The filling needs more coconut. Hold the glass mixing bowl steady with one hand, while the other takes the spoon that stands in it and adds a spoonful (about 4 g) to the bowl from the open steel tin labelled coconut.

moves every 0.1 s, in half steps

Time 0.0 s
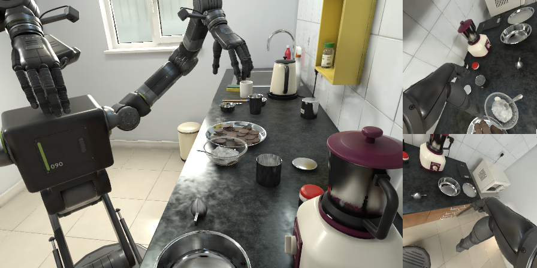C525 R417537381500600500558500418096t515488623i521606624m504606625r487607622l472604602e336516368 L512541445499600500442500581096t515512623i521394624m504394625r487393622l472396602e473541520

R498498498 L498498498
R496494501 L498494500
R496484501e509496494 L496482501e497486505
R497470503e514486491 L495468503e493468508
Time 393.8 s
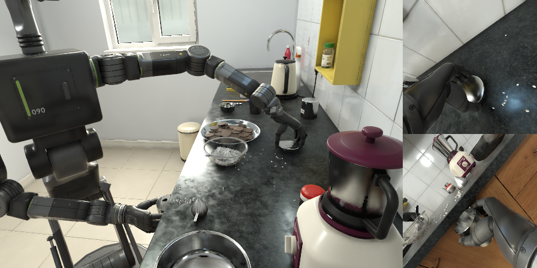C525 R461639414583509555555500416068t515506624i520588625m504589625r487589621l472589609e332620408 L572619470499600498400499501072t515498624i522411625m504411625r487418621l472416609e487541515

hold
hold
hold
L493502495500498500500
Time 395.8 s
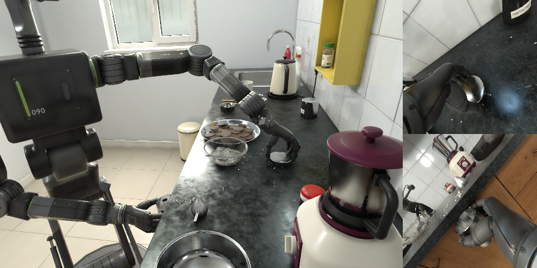C525 R461639414583509555555500416068t515506624i520588625m504589625r487589621l472589609e332620408 L560619448499600499400499500072t515498624i522411625m504411625r487418621l472416609e490540507

L571498505
L542502503
L508508500
L480506494
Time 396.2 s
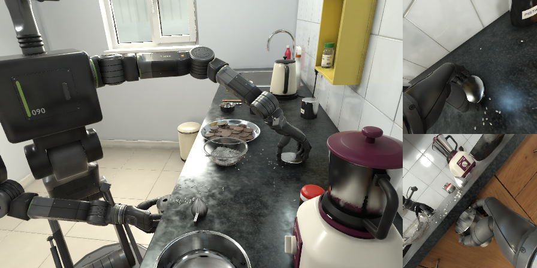C525 R461639414583509555555500416068t515506624i520588625m504589625r487589621l472589609e332620408 L567620448498600499400498500072t515498624i522411625m504411625r487418621l472416609e491541501

L465500489e500494508
L448496485e498488517
L432496478
L425498476
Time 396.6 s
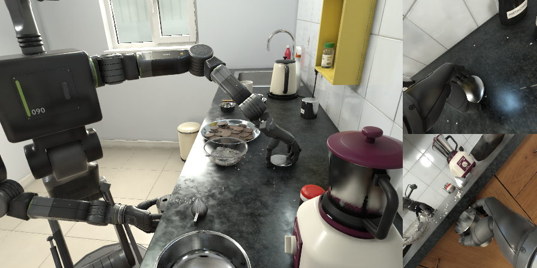C525 R461639414583509555555500416068t515506624i520588625m504589625r487589621l472589609e332620408 L556620444499600499400499500072t515498624i522411625m504411625r487418621l472416609e490540504

L427498475
L440498480
L458496487
L479490496
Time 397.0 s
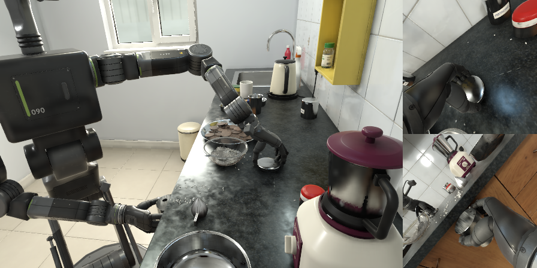C525 R461639414583509555555500416068t515506624i520588625m504589625r487589621l472589609e332620408 L545620441499600499400499500072t515498624i522411625m504411625r487418621l472416609e490540507

L496486509
L507488531502500500500
L513494550
L517498568502500498500
